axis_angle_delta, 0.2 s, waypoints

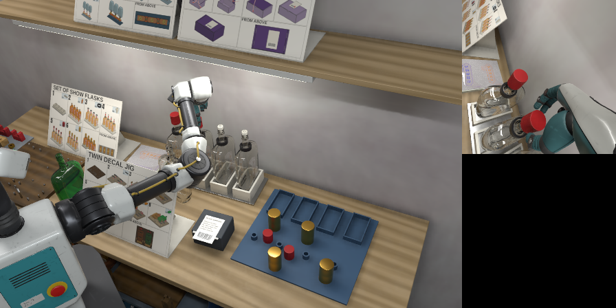R 440 -691 310, 0 0 -100, 97 -24 0, 44, tips 15 17 124, 24 75 125, 6 76 125, -10 41 66, -22 39 59. Base. Camera -881 -136 1328, 68 -35 -65, -52 -85 -8

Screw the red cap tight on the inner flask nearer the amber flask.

position: -0.1 -0.1 0.0; rotation: -0.13 -0.54 -0.83 0.2; thumb: 0.0 0.0 0.0; index: 0.0 0.1 0.0; middle: 0.0 0.0 0.0; ring: 0.0 0.0 0.0; little: 0.0 0.0 0.0
base: 0.0 0.0 0.0
